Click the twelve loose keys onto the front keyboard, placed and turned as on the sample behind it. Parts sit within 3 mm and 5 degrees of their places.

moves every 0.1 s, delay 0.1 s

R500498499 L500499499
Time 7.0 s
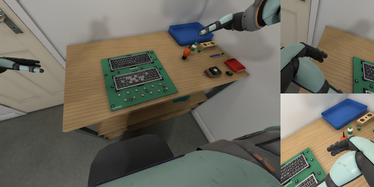C560 R559546342424561522550535579081t513490603i518589604m503590605e630545269 L417562309568557546570467437081t513510603i518411604m503411605e373575222

R500494498e501490496 L500494498e492476489
R501486497501500500500e502475491 L501486498501500500500e483436472
R501479496e502465489 L501479497e486414468
R500477496e501462491 L500477496e495416475
R500481499e500463493 L499481498e500432484
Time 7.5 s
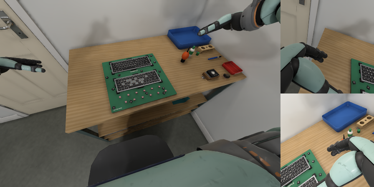C559 R558545344424561522550534580081t513490603i518589604m503590605e630542269 L417562311568557547570468437081t513510603i518411604m503411605e368557216

R500490502499500500500e500474495 L498489501e502452492
R500499502e499489499 L498498502499500500500e502474497
Le501490500
hold
R500497498
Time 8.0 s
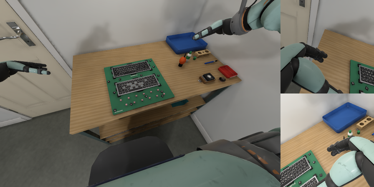C558 R557548348424561521550535580081t513490603i518589604m503590605e629536269 L416564314568557546571467437081t513510603i518411604m503411605e367540214

hold
B500500503
B500500515
B500500532
B500500547
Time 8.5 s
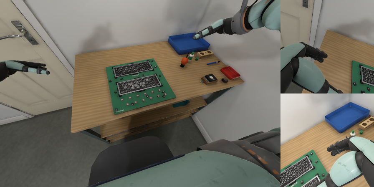C558 R557548348423561521550535580081t513490603i518589604m503590605e630537268 L416564314568557547571467437081t513510603i518411604m503411605e367540216

B500500556
B500500557
B500500552
B500500540
B500500522
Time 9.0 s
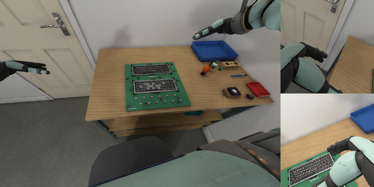C558 R557548348424561521550534580081t513490603i518589604m503590605e630537268 L416564314568557547570467437081t513510603i518411604m503411605e367540216

hold
hold
hold
hold
hold
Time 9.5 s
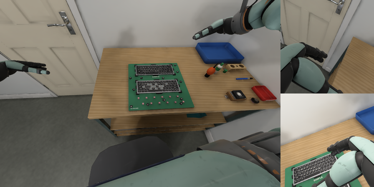C558 R557548348423561521550535580081t513490603i518589604m503590605e629537270 L416564314568557547571467437081t513510603i518411604m503411605e367540214

hold
Ri499500500m500494500
Ri497500500m500472495
Ri496500500m501453477
Ri496500500m502455463
Rm502474466
hold
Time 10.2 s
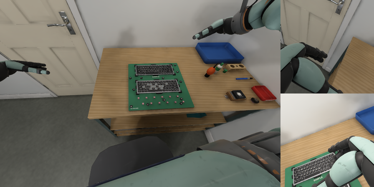C558 R557548348423561521550535580065t513490603i514589604m504545586e629537269 L416564314568557547571467437081t513510603i518411604m503411605e367540214

Rm500498492
Rm500499495
hold
R499500498500499499500m500500497
R495503497499498497500
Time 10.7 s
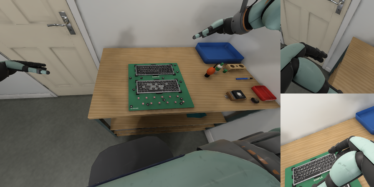C558 R557548348423561521550535580060t513489603i513588604m505536564e629537270 L416564314568557547571467437081t513510603i518411604m503411605e367540214

R490508496499496495500e497494506
R487513494498494493500e495493509
R487516492497492490500e495489508
R488519490497492488500e493484508
R492521488496492486500e493481506
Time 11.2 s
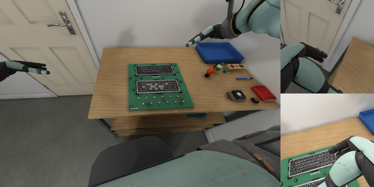C558 R552554345430570512546532583060t513489603i513588604m505537562e627533273 L416564314568557547571467437081t513510603i518411604m503411605e367540214

R499522486496492485500e493479502
R506522486496494485500e494478498
R513520485495495485500e495478495
R520518483495497486500e496481489
R524516483495499488500e498484486
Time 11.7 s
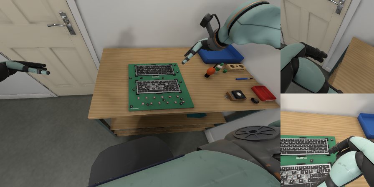C558 R553568338451587498543526587060t513489603i513588604m505537562e624521273 L416564314568557547571467437081t513510603i518411604m503411605e367540214

R525513483495500490500e500489485
R524512483495501492500e502493485
R522510483495502494500e502496485
R519508485495502496500e502498487
R514506488496501498500e502500490
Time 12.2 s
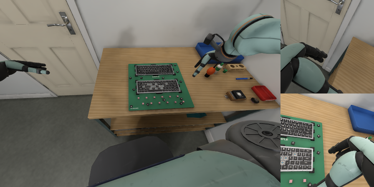C558 R567576328467594490548526584060t513489603i513588604m505537562e624514262 L416564314568557547570467437081t513510603i518411604m503411605e367540214

R509503491498501499500e502500493
R504501494e501501497
R502500497
hold
hold
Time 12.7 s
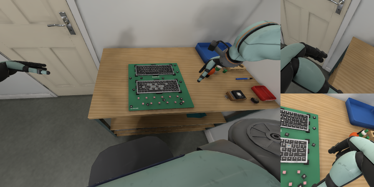C558 R570578325468594488549527583060t513489603i513588604m505537562e624514259 L416564314568557547571467437081t513510603i518411604m503411605e367540214

hold
hold
R500498499
R500497498
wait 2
R500499500500499500500i500499500
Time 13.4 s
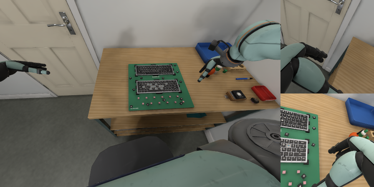C558 R570578325468594488549527582060t513489603i513588604m505537562e624514259 L416564314568557547571467437081t513510603i518411604m503411605e367540214

R499503508500490501500t500506501i500494501
R497507517500481502500t500509499i500489494
R495509524500473503500t500511495i500490490
R494511529500467504500t500513489i500492489
R493513532500463504500t500512488i500493489
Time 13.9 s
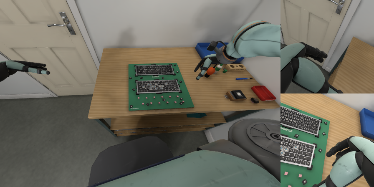C558 R569581332470593479525529592045t513498603i513574602m505537562e625517265 L416564314568557547571467437081t513510603i518411604m503411605e367540214

R492514534500460504500t500512491i500490494
R491514535499459504500t501511495i501490496
R491514535498459504500t501510498i501491499
R491513533498462504500t501505499i501495500
R491512530498465503500i500495500
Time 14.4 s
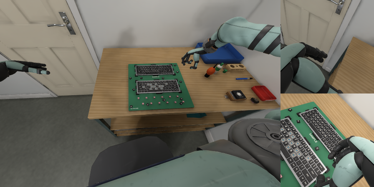C558 R565589351487590458453531582021t514516591i514562591m505537562e620533288 L416564314568557547571467437081t513510603i518411604m503411605e367540214

R492509524499470502500i500497500
R494507518499476501500t500501500
R497503509500486500500t500503500
Rt500501499i501497499
Rt500507498i501492497m500500498
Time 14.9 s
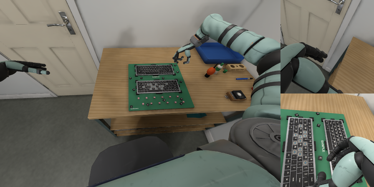C558 R562594362506588453418531548015t514519590i514557592m505537562e606545306 L416564314568557547571467437081t513510603i518411604m503411605e368540213

Rt500501500i500499500m501500500
R501499501503501500500t500501501i499503501m500500501
R504501507519506500500
R507504512535511501500e532491467
R509507514541512501500
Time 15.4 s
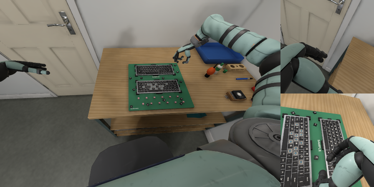C558 R563595364504593464420525554012t514522591i514557591m505536562e610545302 L416564314568557546570467437081t513510603i518411604m503411605e368540213

R510510516541511501500
R510514521538511501500
R509521528530512502500
R509527532519513503500
R511532536504513505500
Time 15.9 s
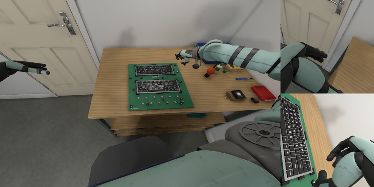C558 R568603379503595531435478573013t514522591i514558592m505536563e620545291 L416564314568557547571467437081t513510603i518411604m503411605e367540214

R514534538490514505500
R514534537482514505500
R511531533479512504500
R508529528481510502500
R505523519487507501500
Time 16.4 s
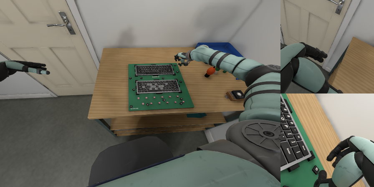C558 R574623398501599512457489589013t514522591i514558592m505536563e605560305 L416564314568557547571467437081t513510603i518411604m503411605e367540213

R502511508494504500500
hold
hold
hold
R498502498
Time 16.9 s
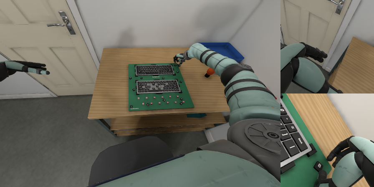C558 R576629403500600500463500593013t514522591i514558592m505536563e594565312 L416564314568557547571467437081t513510603i518411604m503411605e367540213

R496505498
R498506498500499500500
R500505498
R500503498
hold
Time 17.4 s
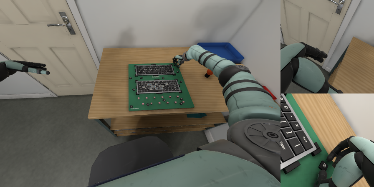C558 R575632402500600500462500592013t514522591i514558592m505536563e593567312 L416564314568557547571467437081t513510603i518411604m503411605e367540213

hold
Rt500503500i500497500
Rt501505500i501495500
hold
Ri500495500
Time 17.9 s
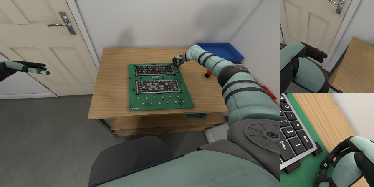C558 R575633403500600500462500593009t514525591i515555591m505536563e592567312 L416564314568557547571467437081t513510603i518411604m503411605e367540213

Ri500495500
hold
Rt500501500i501495500
Rt499498500i500499500
Rt500501499i501498499m500500498
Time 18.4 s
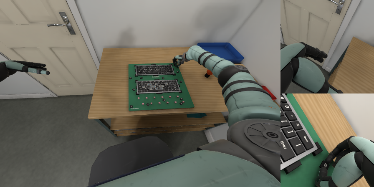C558 R575632403500600500462500592005t515526591i515551592m505536563e592567312 L416564314568557547571467437081t513510603i518411604m503411605e367540213

Rt500502498i500498498m500500497
R500498499t501504498i501496499
R500496499m500500497
R500494499i500497499m500500497
R500492498t500504499i500496499
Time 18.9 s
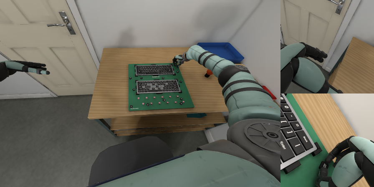C558 R575632403500600500462500593004t515526590i516550592m505537559e592567312 L416564314568557547571467437081t513510603i518411604m503411605e367540213

R500490498i500496498m500500497
R501490499
R500491499
R500493499m500501498
hold
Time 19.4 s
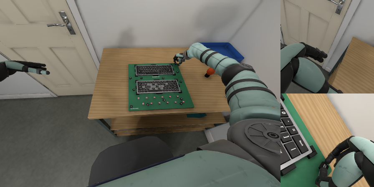C558 R575628403501600500462500592004t515526591i515550592m505537556e594565312 L416564314568557547571467437081t513510603i518411604m503411605e367540213

hold
hold
R493497489504502500500
R486495478507504499500
R482495470511504499500
R478496466515504501500
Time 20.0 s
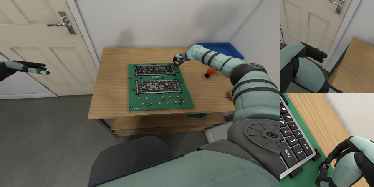C558 R572627398502600505465496594005t515526591i515550592m505538554e601561308 L416564314568557546570467437081t513510603i518411604m503411605e367540213

R473498461517504502500
R469497458518504503500
R468495457515505504500
R469496456508506505500
R469498456499507505500
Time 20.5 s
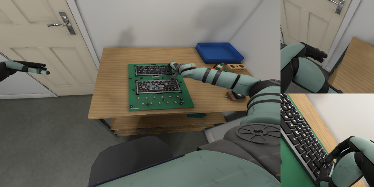C558 R557625378500594534473467591005t515526591i515550592m505538554e614568293 L416564314568557546570467437081t513510603i518411604m503411605e367540214

R468501457490507504500
R469502461484506502500e490507509
R471503464480505500500e486505515
R475504467481505499500e483508515
R478504471485505498500e483510513
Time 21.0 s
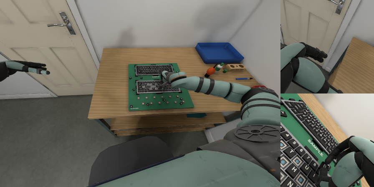C558 R540626355498599517486483598005t515526591i515550592m505538554e611575294 L416564314568557547571467437081t513510603i518411604m503411605e367540214

R483502478490503498500
R488502484495502499500
R494503490497502500500
R499504496
R500504499
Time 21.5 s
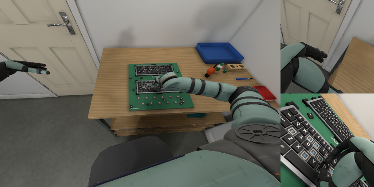C558 R532629344500600500492500600005t515526591i515550592m505538554e605579297 L416564314568557547571467437081t513510603i518411604m503411605e368540214

R501503499
R501502499t500502499i500498499
Rt500499500i500501500
hold
Rt500498500i500502500
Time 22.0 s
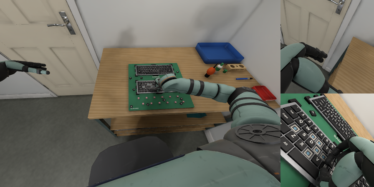C558 R531631344500600500492500600005t515526590i515550592m505538554e605580297 L416564314568557547571467437081t513510603i518411604m503411605e367540214

Rt500497500i500503500
Rt500494501i500505500
Rt499493501i499506500m500499504
Rt499494500i499506500m500500505
Rt499495500i499503500m500500505
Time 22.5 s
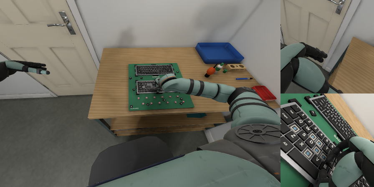C558 R531631344500600500492500600012t515522590i515555592m505537555e605580297 L416564314568557547571467437081t513510603i518411604m503411605e367540214

Rt499496500i499502500m500500505
R501496500t499491500i499508500
R501493499t498485500i498515500
R501490496499500500500t499485508i499518507
R501488492497500500500t500487512i499516512
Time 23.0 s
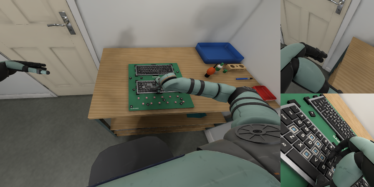C558 R532629344500600500492500600027t513511591i513564592m505537562e605580297 L416564314568557547571467437081t513510603i518411604m503411605e367540214

R501487488495500499500t501494510
R502487485494500499500t500498505
R502489486494499500500t500499501
R502493488495500500500t500499501
R501496492497500499500
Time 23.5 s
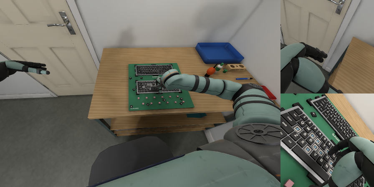C558 R532624337501600491491509599047t513499602i512581603m505537562e607576298 L416564314568557547571467437081t513510603i518411604m503411605e368540214

R500498496
R501499499499500500500
R501499499
hold
R500501496
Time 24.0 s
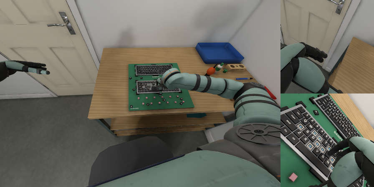C558 R533623335502599488492512599048t513498603i512580604m505537562e607575298 L416564314568557547571467437081t513510603i518411604m503411605e367540214

R501505491
R501506492
R501506496
R500507498
R500507499
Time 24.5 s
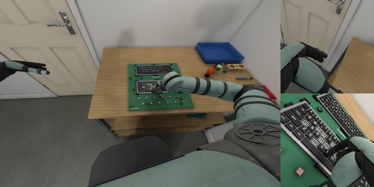C558 R533626333502599488492512599048t513498603i512580604m505537562e607577297 L416564314568557547571467437081t513510603i518411604m503411605e367540214

R501510499i501500500
R501512499
R501512499
Ri502499501
R502511500496500500500i503499502
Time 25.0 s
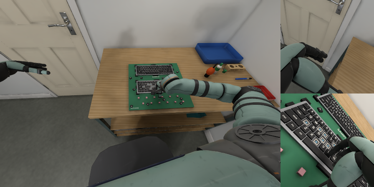C558 R532627334501600492492509599048t513498603i511580602m505537562e607578298 L416564315568557547570467437081t513510603i518411604m503411605e368541215

hold
Rt500501499i503498501
R501503499t500505495i502493493
R502493499t500512488i502488489
R509487496504496501500t500512489i501487490
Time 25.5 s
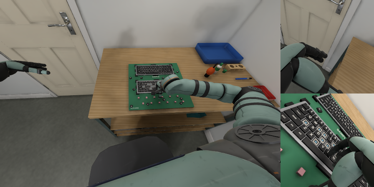C558 R533627334501600491492509599046t513500602i512580602m505537562e607578297 L416564315568557547571467437081t513510603i518411604m503411605e367541215

R519485489517492503500t500510492i500490494
R528488482524488503500t500508497i500491498
R534493479525484501500t500506499i500495500e540467456
R537498479518482497500i501495500e533451463
R538502481507481493500i500496500
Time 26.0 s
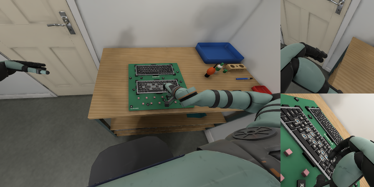C558 R544621328497598521475479594021t513515591i514561592m505537562e623567281 L416564314568557547570467437081t513510603i518411604m503411605e367540214

R538507484495481492500
R536511485485482493500t500502500i500498500
R532512487482484496500t501504500
R528513489483487499500t501502500
R518508493489492501500t501502499i501497499m500500499
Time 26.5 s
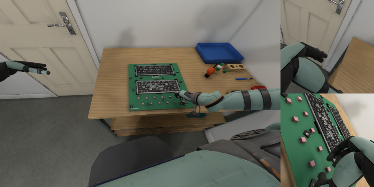C558 R564627319501599510442492581016t513519591i514558592m505537562e628537273 L416564314568557547570467437081t513510603i518411604m503411605e367540214

R507502497t500502500i500500499m500500501
Rt500501500i500501500
R499499499499500500500i500501500m500500501
hold
hold
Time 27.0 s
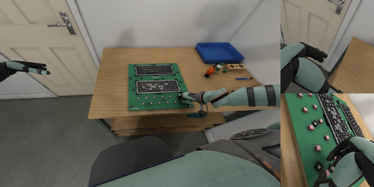C558 R568629317500600500436500577013t514521591i514557591m505537563e628533272 L416564314568557547571467437081t513510603i518411604m503411605e367540214

R499502498
R498505497
R499507498
R500506498
R501503499
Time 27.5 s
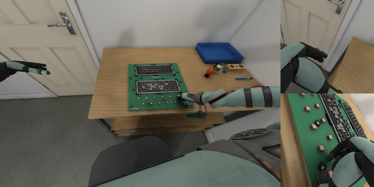C558 R567632317500600500436500577013t514521591i515557591m505537563e628537273 L416564314568557547571467437081t513510603i518411604m503411605e367540214

hold
R500499499
Rt500503500i500498501
Rt500505500i500496501
hold
Ri500495500
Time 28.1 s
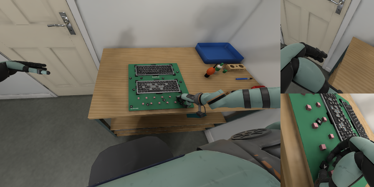C558 R568633317500600500436500577009t514524591i514556592m505537563e628537273 L416564314568557547571467437081t513510603i518411604m503411605e367540214

Ri501494500
Rt501501500
Rt501502500i501495500
Rt500498499i500499499
Rt500501498i500497498m500500499
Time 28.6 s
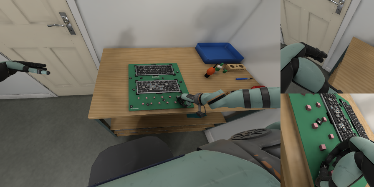C558 R568633317500600500436500577005t515526591i515551592m505537563e628537273 L416564314568557547571467437081t513510603i518411604m503411605e367540214

Rt500502498i500496498m500500497
hold
R500496499t500503499m500500497
R500494499m500500497
R500492499t500504499
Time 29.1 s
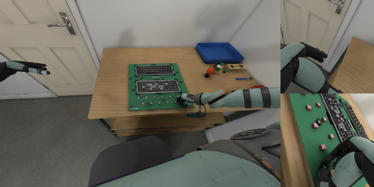C558 R568632317500600500436500577005t515526590i515550592m505537559e628537273 L416564314568557547571467437081t513510603i518411604m503411605e367540214

R500491499i501496498m500500497
R500491499
R500491499
Rm500500498
hold
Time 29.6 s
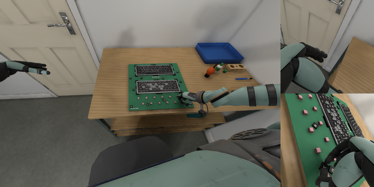C558 R567628317500600500436500577005t514526590i515550592m505537556e627533272 L416564314568557547571467437081t513510603i518411604m503411605e367540214

hold
hold
hold
hold
R493497502502492500500
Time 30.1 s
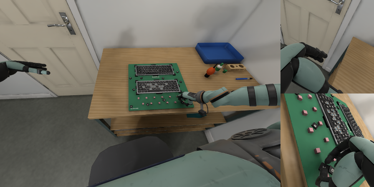C558 R567628317500600500436500577005t514526590i515550591m505537554e627532272 L416564314568557547571467437081t513510603i518411604m503411605e367540214

R486496506504482499500
R481496508506476499500
R477496510508471499500
R474495511510467498500
R472495512512465497500
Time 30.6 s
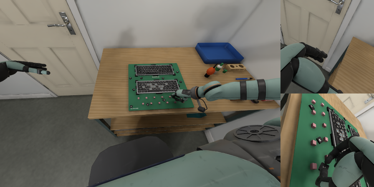C558 R558627322500599510411495545005t514526590i515550591m505537554e626536277 L416564314568557547571467437081t513510603i518411604m503411605e367540214

R470496514513463495500
R469496514513461494500
R467497514510459494500
R466498516507458493500
R465498517502458491500
